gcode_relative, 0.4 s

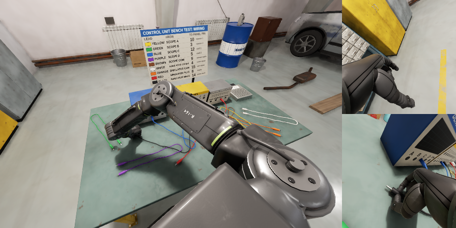R 573 -102 3, 6 3 -100, 38 -92 0, 0, tips 15 29 89, 16 47 92, 6 36 55, -8 33 50, -17 33 45. L 379 491 187, 3 -5 -100, -86 -50 0, 49, tips 13 3 105, 13 -81 105, 5 -37 62, -8 -33 56, -18 -33 50. Base. Head -35 46. Camera 119 -44 604, 57 -40 -72, -57 -82 0

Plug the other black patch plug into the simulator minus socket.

T1 G91 G1 X-2.8 Y-3.0 Z31.8 A1.2 B0.4 C-0.7 S0.0
T1 M100 (middle) 0.1 0.6 -2.6
T1 M100 (ring) -0.4 0.3 -2.4
T1 M100 (little) -0.2 0.1 -1.5
T2 G91 G1 X0.0 Y0.0 Z0.0 A0.0 B0.0 C0.0 S49.1
